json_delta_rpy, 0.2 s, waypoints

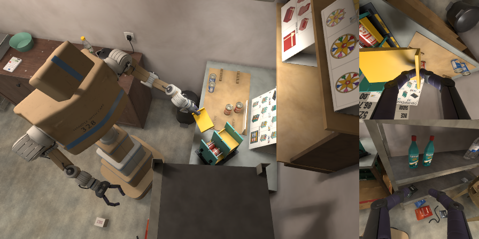R 334 -251 993, 85 11 -52, 17 -98 6, 40, tips 0 -29 146, 0 28 147. L 407 456 1059, 34 42 -84, -83 55 -6, 0, tips 0 7 145, 0 -9 146. Base. Camera 704 -152 2306, -26 35 -90, 82 57 -1

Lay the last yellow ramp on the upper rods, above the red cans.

{"right": {"position": {"x": 0.2, "y": -0.1, "z": -0.1}, "rotation": {"roll": 0.0, "pitch": -0.1, "yaw": 0.0}, "grip": 0.32, "thumb": {"thumb_x": 0.0, "thumb_y": 0.6, "thumb_z": 0.1}, "index": {"index_x": 0.0, "index_y": 0.6, "index_z": -0.5}}, "left": {"position": {"x": -0.8, "y": -19.2, "z": -17.8}, "rotation": {"roll": -7.0, "pitch": 5.4, "yaw": 2.6}, "thumb": {"thumb_x": 0.0, "thumb_y": -23.7, "thumb_z": -13.6}, "index": {"index_x": 0.0, "index_y": 42.7, "index_z": -34.8}}, "base": {"forward": 0.0, "left": -0.1, "turn_left": 0.0}}
